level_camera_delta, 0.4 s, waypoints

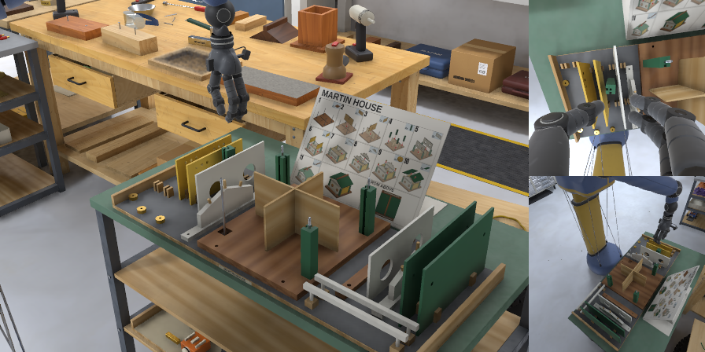R -121 697 1621, 2 100 -6, 59 -6 -81, 40, tips 0 -32 176, 15 31 178, -15 30 178. Base. Camera 968, -1 49 87, 100 3 0

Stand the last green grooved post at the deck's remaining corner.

R500520503493551501501t500501500i500499500m500500500
